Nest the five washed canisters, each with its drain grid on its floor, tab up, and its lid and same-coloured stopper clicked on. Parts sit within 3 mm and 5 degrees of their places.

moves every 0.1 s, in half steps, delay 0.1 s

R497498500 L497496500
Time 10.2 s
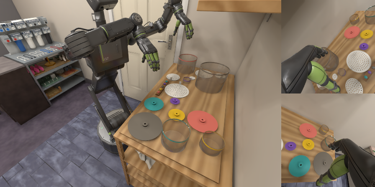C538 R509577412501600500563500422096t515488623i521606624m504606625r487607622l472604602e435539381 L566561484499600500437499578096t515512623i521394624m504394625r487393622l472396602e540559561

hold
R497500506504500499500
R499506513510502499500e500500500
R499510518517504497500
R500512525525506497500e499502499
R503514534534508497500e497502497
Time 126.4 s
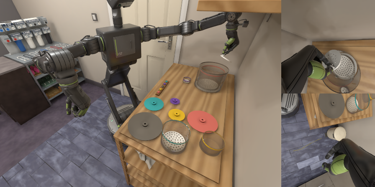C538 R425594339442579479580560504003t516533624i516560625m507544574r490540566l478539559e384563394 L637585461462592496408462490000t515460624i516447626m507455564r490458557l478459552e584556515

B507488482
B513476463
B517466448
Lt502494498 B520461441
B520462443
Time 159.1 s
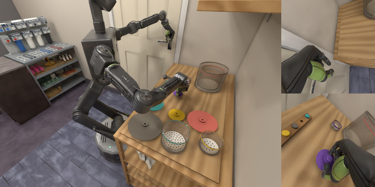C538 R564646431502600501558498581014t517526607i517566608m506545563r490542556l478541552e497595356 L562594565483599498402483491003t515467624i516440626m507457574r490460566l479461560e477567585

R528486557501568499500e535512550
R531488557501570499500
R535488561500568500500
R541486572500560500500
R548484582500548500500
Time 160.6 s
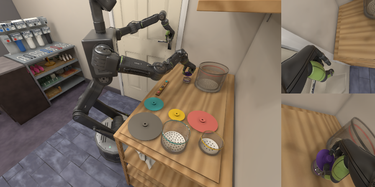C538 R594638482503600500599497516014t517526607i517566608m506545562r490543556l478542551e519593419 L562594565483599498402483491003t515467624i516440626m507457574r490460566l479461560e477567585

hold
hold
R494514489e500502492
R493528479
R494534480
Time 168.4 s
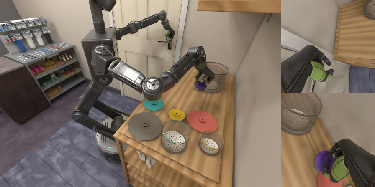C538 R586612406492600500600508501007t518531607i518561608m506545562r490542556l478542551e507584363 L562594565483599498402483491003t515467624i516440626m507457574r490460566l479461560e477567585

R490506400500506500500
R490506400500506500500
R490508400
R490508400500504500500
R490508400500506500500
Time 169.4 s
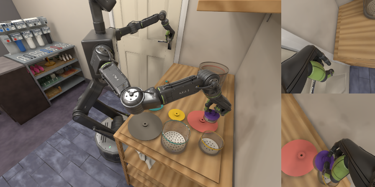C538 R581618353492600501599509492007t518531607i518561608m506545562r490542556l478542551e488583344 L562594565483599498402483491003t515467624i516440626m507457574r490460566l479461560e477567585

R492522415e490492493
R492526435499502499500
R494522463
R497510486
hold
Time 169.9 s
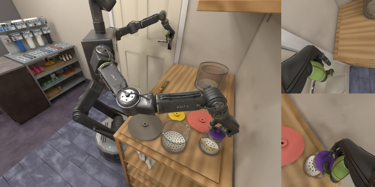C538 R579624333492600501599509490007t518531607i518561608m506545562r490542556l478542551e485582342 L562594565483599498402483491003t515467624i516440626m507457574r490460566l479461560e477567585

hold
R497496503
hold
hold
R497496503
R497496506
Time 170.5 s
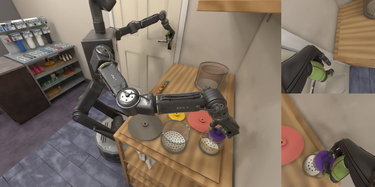C538 R579624333492600501599508490007t518531607i518561608m506545562r490542556l478542551e485582342 L562594565483599498402483491003t515467624i516440626m507457574r490460566l479461560e477567585

hold
hold
R497496500
R497498500
R494516497
R490536496
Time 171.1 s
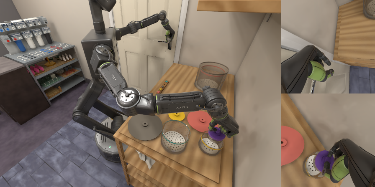C538 R579624333492600501599508490007t518531607i518561608m506545562r490542556l478542551e485582342 L562594565483599498402483491003t515467624i516440626m507457574r490460566l479461560e477567585

R492554497
R494558500
R497550503
R499534501
R499518501
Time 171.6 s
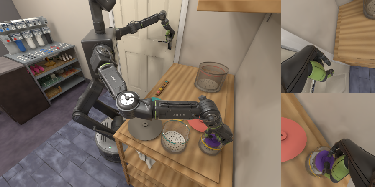C538 R578637332492600501599508490007t518531607i518561608m506545562r490542556l478542551e483586342 L562594565483599498402483491003t515467624i516440626m507457574r490460566l479461560e477567585

hold
hold
hold
hold
R497498503
R497500503
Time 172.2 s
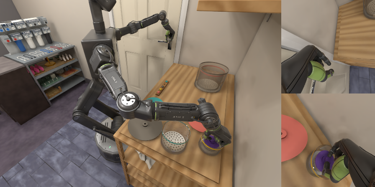C538 R578640332492600501599508490007t518531607i518561608m506545562r490542556l478542551e483587342 L562594565483599498402483491003t515467624i516440626m507457574r490460566l479461560e477567585

R499502501
R499502501
R499504501
R497506503
R499496501
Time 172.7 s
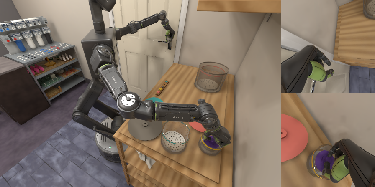C538 R578641333492600501599508490007t518532606i518561608m506545562r490542556l478542551e484588343 L562594565483599498402483491003t515467624i516440626m507457574r490460566l479461560e477567585

hold
hold
hold
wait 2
Rt499507496r500501500
R496498501t499504498i501495497
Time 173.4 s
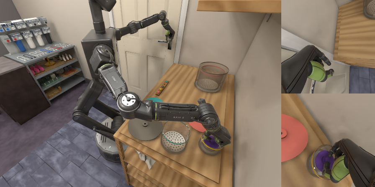C538 R579641333492600501599508490006t518532606i518561608m506545562r490542556l478542551e484588343 L562594565483599498402483491003t515467624i516440626m507457574r490460566l479461560e477567585

Rt500499500i500501500r500499500
Rt501497500i500502500r500499500
hold
Rt500498500
Rt500501500i500501500m500499503r500499502l500499502
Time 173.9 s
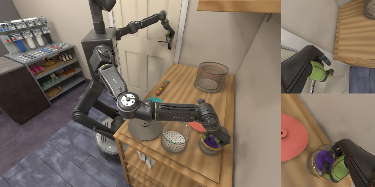C538 R578641333492600501599508490010t518529606i518563608m506545562r490542556l478542551e483588342 L562594565483599498402483491003t515467624i516440626m507457574r490460566l479461560e477567585

Rm500499504r500500503l500498502
Rr500499502
R499496501m500500502r500500502l501500502
R499494501r500500501
R499494501m500500502r500500502l501500502
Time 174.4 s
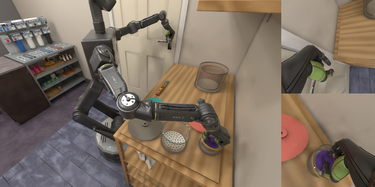C538 R578641333492600501599508490009t518530606i518564608m506544566r490541559l478540553e483588342 L562594565483599498402483491003t515467624i516440626m507457574r490460566l479461560e477567585

Rt499500500m500499505r500499503l500499503
Rm500500505r500498503l500499504
Rm500500505r500499503l500499503
R497496500t500499500i500501499
R497478503t499496500i499504499m500500502r500500502l500500501
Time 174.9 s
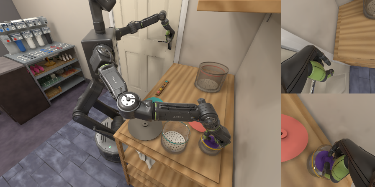C538 R578641333492600501599508490008t518530606i518564608m506544572r490540563l478539558e483588343 L562594565483599498402483491003t515467624i516440626m507457574r490460566l479461560e477567585

R496452507
R484448532t500497500r500500502
R469466571500498500500r500501501l501500501
R457490596501496499500
R454502604501496499500
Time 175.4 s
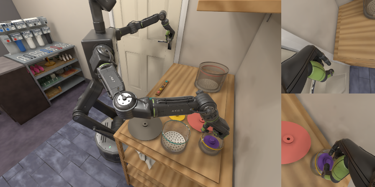C538 R576633340492600500599508491014t517526606i517568607m506544574r490540566l478539559e480584340 L562594565483598498402483491003t515467624i516440626m507457574r490460566l479461560e477567585

R454508604501496499500
R456512603501496499500
R454512602500496497500
R454512602500494497500
R454512602503494497500
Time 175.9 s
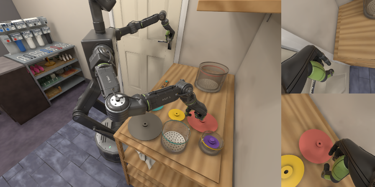C538 R565635368495600500600505494014t517526606i517568607m506544574r490540566l479539560e474584337 L562594565483598498402483491003t515467624i516440626m507457574r490460566l479461560e477567585

R456512603503494497500e513516510
R457512602500494497500
R457512602500494497500
R456514600500494497500
R456512600500494497500
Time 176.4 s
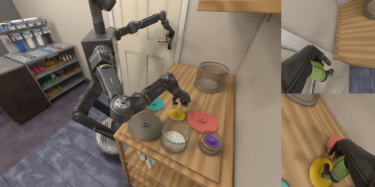C538 R554639395498600500600502500014t517526606i517568607m506544574r490540566l479539560e477590340 L562594565483599498402483491003t515467624i516440626m507457574r490460566l479461560e477567585

R456512600501494496500
R456512600
R456514600501496499500e542548557
R456512600500494497500
R456512600
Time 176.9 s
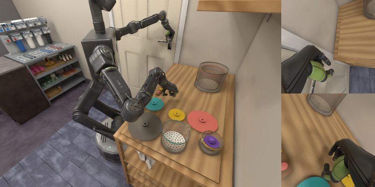C538 R543643422501600500600499504014t517526606i517568607m506544574r490540566l479539560e486603352 L562594565483599498402483491003t515467624i516440626m507457574r490460566l479461560e477567585

R456514600500496497500
R460512590
R467508575501498499500
R477506548500498500500
R489502520
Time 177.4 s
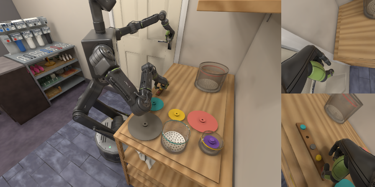C538 R533647448503600500600497507014t517526606i517568607m506544574r490540566l479539560e495616372 L562594565483599498402483491003t515467624i516440626m507457574r490460566l479461560e477567585

hold
hold
hold
hold
R500500497
R501500496
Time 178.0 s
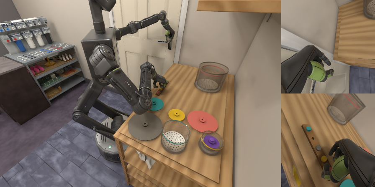C538 R532647450503600500600497508014t517526606i517568607m506544574r490540566l479539560e495618374 L562594565483599498402483491003t515467624i516440626m507457574r490460566l479461560e477567585

hold
hold
R497498497
R499500499
R503504500
R504508501
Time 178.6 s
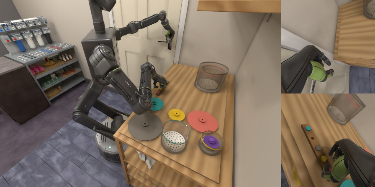C538 R533648450503600500600497508014t517526606i517568607m506544574r490540566l479539560e495617374 L562594565483599498402483491003t515467624i516440626m507457574r490460566l479461560e477567585

R504508501e503496500
R504506504501498499500
R504506501
R500510500
R499510499
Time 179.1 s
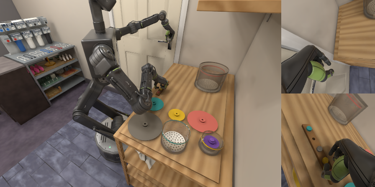C538 R534650451503600500600497508014t517526606i517568607m506544574r490540566l479539560e495617374 L562594565483599498402483491003t515467624i516440626m507457574r490460566l479461560e477567585

R499510499
R500510497
R499510499
R499508499
R497508497
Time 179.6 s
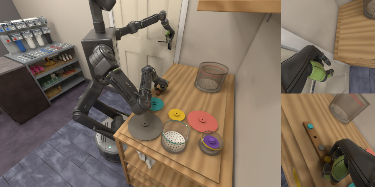C538 R534654451503600500600497508014t517526606i517568607m506544574r490540566l479539560e494618374 L562594565483599498402483491003t515467624i516440626m507457574r490460566l479461560e477567585

R499498499
Rt500500501
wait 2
R497498497
hold
Rt500503500i500497500
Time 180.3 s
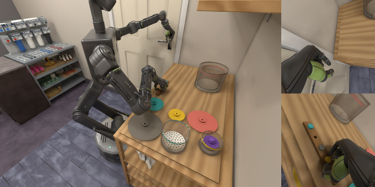C538 R534654451503600500600497508014t517526606i517568607m506544574r490540566l479539560e494618374 L562594565483599498402483491003t515467624i516440626m507457574r490460566l479461560e477567585

Rt500505500i500496500
Ri500495500
Ri500495500
Ri500495500
Ri500498500
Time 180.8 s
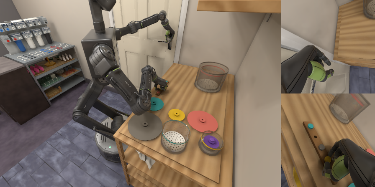C538 R534654451503600500600497508007t517531606i518562608m506544574r490540566l479539560e494618374 L562594565483599498402483491003t515467624i516440626m507457574r490460566l479461560e477567585

Rt500500499i500498499l500500499
Rt501503498i501496498m500500497r500500497l500500497
Rt501506497i501493496
Ri501494497m500500497r500500497l501500497
Rt500507497i501492497m500500497r500500497l501501498
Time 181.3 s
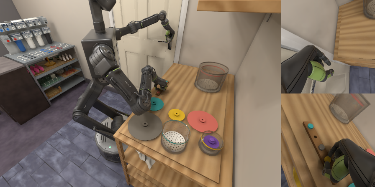C538 R534654451503600500600497508006t518531606i518561607m507544571r490540563l479539557e494618374 L562594565483599498402483491003t515467624i516440626m507457574r490460566l479461560e477567585

Rt500504498i501495498m500500497l501501498
Rt500503499m500500497r500500497l500500498
Rm500500497l500500498
R500492497m500500497r499501498l500500498
R499484496m500501498l500501499
